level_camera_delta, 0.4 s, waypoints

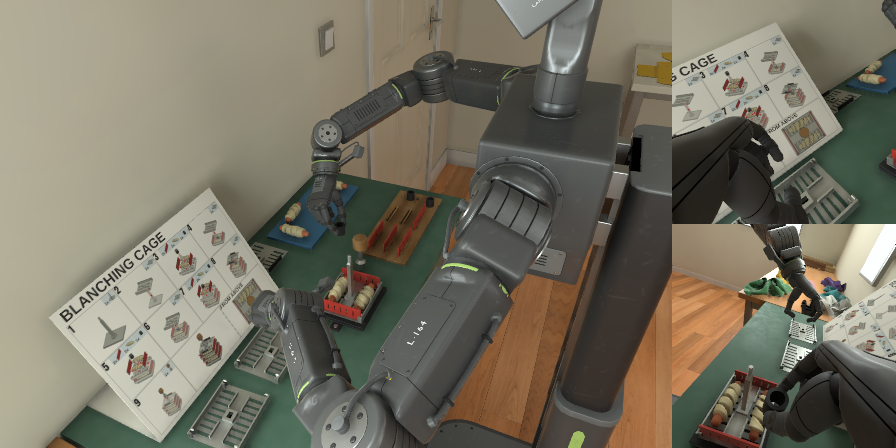R -29 680 916, 36 91 -23, -54 0 -84, 10, tips 13 22 104, 13 54 106, 6 37 57, -8 35 50, -18 34 45. L -144 725 689, 9 93 35, 80 14 -58, 18, tips 14 -18 91, 14 -61 92, 5 -36 62, -8 -34 55, -18 -33 50. Base. Camera 855, -3 59 81, 100 5 0

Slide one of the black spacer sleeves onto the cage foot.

R478491467500487501490t501506499i501493498m499500499r500499501l500500500 L500500499500500500501t500500500i500500500m500500499r500500499l500500500 B500500500
